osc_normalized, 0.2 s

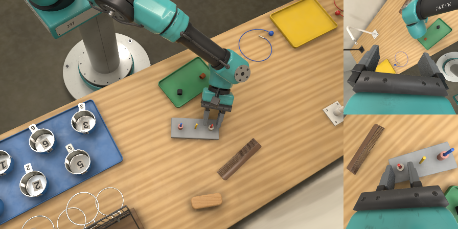R 782 -16 40, 51 -57 -64, -74 -67 0, 33. L 602 185 369, 62 -20 -76, -72 -52 -46, 94. Camera 926 -385 998, -24 27 -93, 63 77 7

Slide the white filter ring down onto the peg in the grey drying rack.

[-0.034, 0.041, 0.155, 0.000, 0.000, 0.000, 0.29, 0.000, 0.000, 0.000, 0.000, 0.000, 0.000, -1.00]
